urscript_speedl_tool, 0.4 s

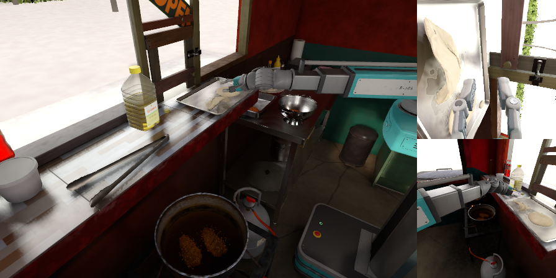R 69 403 984, -76 37 53, -30 -93 21, 25. Camera 1628, 0 57 82, 100 0 0

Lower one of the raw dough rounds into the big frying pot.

speedl(in_tool([0.001, -0.095, 0.037, 0.00, 0.00, 0.00]), a=5)
rq_move(163)
